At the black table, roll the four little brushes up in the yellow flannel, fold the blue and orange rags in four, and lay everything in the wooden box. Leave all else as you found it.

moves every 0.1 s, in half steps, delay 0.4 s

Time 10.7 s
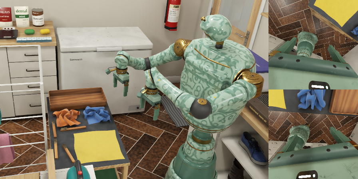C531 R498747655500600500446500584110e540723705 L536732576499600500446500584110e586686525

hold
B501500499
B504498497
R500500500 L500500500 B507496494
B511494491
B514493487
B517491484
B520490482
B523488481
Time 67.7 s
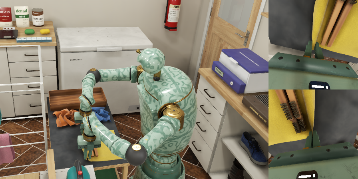C531 R449785596489599497404489473002e456732669 L462784544489599497596512527011e520731496

R505494503497500515500 L507492500495500514500
L504496501497500508500
hold
L500500500
hold
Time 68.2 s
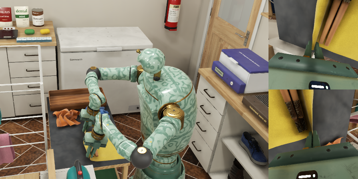C531 R451782597469595491409468474002e456730672 L464781544470595492591531526011e525731492

R502500501500500500514
R506500502502500494500
R509500501506500485500
R512500501506500477500
R512502501507500476500e500506493
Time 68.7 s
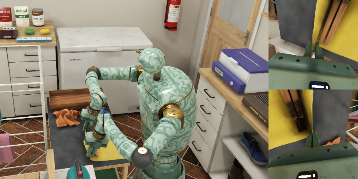C531 R451782597468594491409466474007e456730673 L464781544468594491591534525011e526731492

R512502501506500477500
R510500500506500482500
R507500500
hold
hold
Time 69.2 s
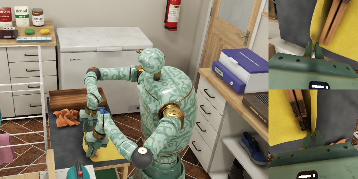C531 R453783597484599496405483473016e456730671 L464781544468594491591534525011e526731492

hold
R502500501501500491500
R503500502504500483500
R505502503506500477500
R505502503509500474500
R505502503508500471500
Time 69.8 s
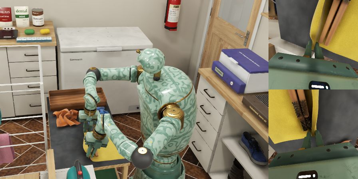C531 R455783597490599497404489473016e456730670 L464781544468594491591534525011e526731492

R505502503507500473500
R505502503506500477500
R503502502506500485500
R503500500503500492500
hold
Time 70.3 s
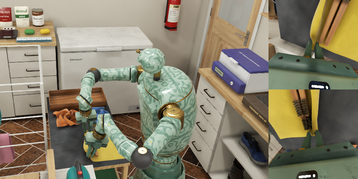C531 R455784598514599504405514473016e456731667 L464781544468594491591534525011e526731492

R502500501
hold
hold
hold
R508496503500500500516
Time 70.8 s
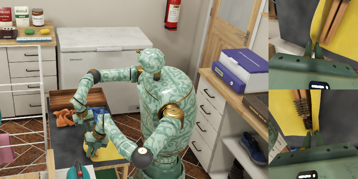C531 R456784598523597507407524473016e456731665 L464781544468594491591534525011e526731492

R514494505
R518494506
R520494507
R520494507
R518494506
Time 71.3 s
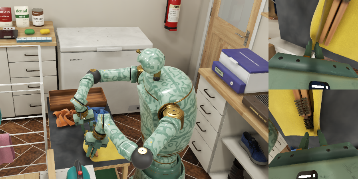C531 R457784599523597507407524473032e456730666 L464781544468594491591534525011e526732492

R519494504
R519494504
R517494504
R515496503
R513496502
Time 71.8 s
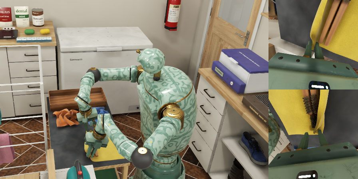C531 R462783600523597507407524473032e456730668 L464781544468594491591534525011e526732492

R510496503
hold
hold
hold
R500492500
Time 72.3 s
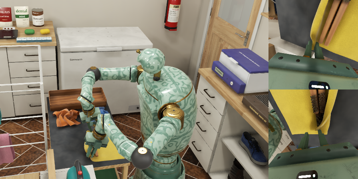C531 R466782601523597507407524473032e456729669 L464781544468594491591534525011e526732492

R500484500497500500500
R500478500496500502500
R500476500496502502500
R500478500496502502500
R498482499496500502500
R493488493493500503500
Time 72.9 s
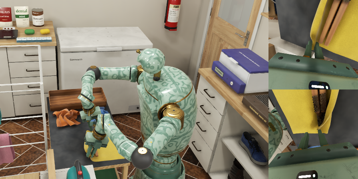C531 R466779601523597506407524473032e456727669 L464781544468594491591534525011e526731492

R487492484492502501500
R478496469490502500500
R469498458487502501500
R463498449487504501500
R459496444484504501500
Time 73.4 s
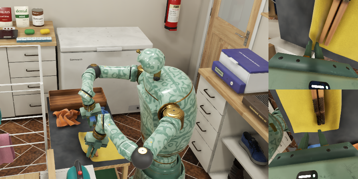C531 R465775600521598501406520473032e456725671 L464781544468594491591534525011e526731492

R460496439484502501500
R461498441487502501500
R466498444489502502500
R473500449489502502500
R479504453490502503500
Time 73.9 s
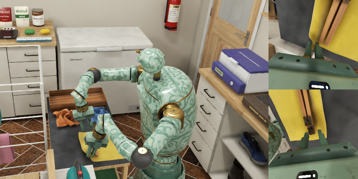C531 R454774585521597487405517473032e457729662 L464781544468594491591534525011e526731492

R484508457494500505500
R487512459494500505500
R489518460
R492520470496500502500
R496520478496500502500
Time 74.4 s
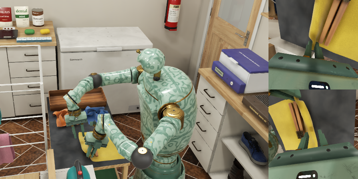C531 R447775573520596480405514473032e459731653 L464781544468594491591534525011e526731492

R498520489
R502518497
R506516499
R506516499
R504514501
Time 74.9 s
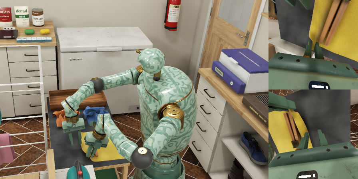C531 R445780565518596477405511472032e462734644 L464781544468594491591534525011e526731492

R504510501
hold
hold
hold
R496496502502506501500
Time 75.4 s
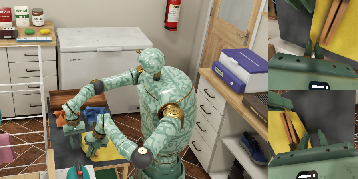C531 R446784564518596477405511472032e463737644 L464781544468594491591534525011e526732492

R493492503504512501500
R492490504506514499500
R492490504506516499500
R491492506507520500500
R494494508508522499500
R497496508508526499500
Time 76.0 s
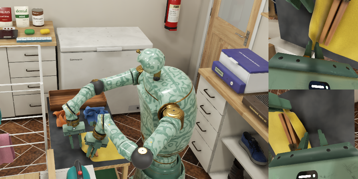C531 R445784565516596478403511478032e463736644 L464781544468594491591534525011e526731492

R496496509508528499500
R496496512510530500500
R496498512511532498500
R497498510511534498500
R497498510510536500500
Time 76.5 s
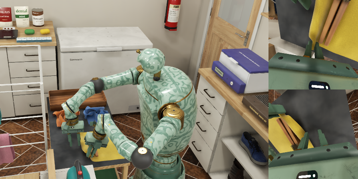C531 R443782566513597481401513499032e463733643 L464781544468594491591534525011e526732492

R496498512510536500500
R496498512510534500500
R497496510507532500500
R497498510507532500500
R496498509507528500500
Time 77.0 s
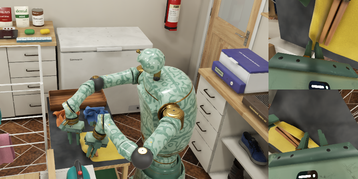C531 R442782569510599487405513528032e462730643 L464781544468594491591534525011e526732492

R498498506506524502500
R501498506504520501500
R500498507503516500500
hold
R500498500502502501500
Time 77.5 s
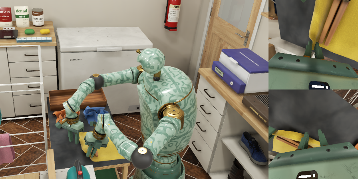C531 R440782572507599492418510556032e462727643 L464781544468594491591534525011e526732492

hold
hold
R502502504500508500540
R502504504502518501540
R504506505503526502540
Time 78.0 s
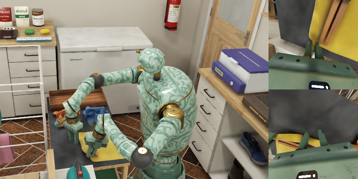C531 R440782573506600494425508565032e462726643 L464781544468594491591534525011e526732492

R504508505504530501518
R504508505504534501500
R504508505503534502500
R505510506503534502500
R505510506503534502500
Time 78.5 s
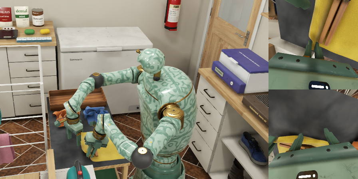C531 R441783573504600495433506574074e462726644 L464781544468594491591534525011e526732492

R505508506503530502500
R507506505503524502500
R507506505502516501500
R508506503502508501500
R508504503
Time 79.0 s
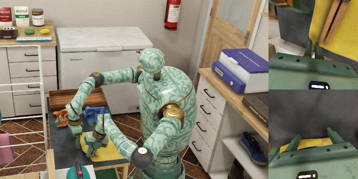C531 R441786575502600498460502591090e462725644 L464781544468594491591534525011e526732492

R510502503500502500500
R509502504
R512502504
R512500504
R512498504
